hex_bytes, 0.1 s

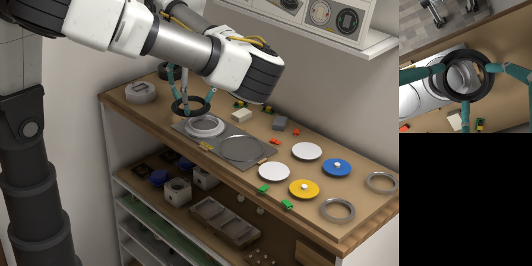R -36 748 1289, 1 100 1, 18 -1 98, 74, tips 0 -44 199, 37 22 199, -37 22 199. Base. Camera 1688, -1 55 84, 100 2 0

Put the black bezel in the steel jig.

71974C7F780280377FA96800800800800800800800800800800800800
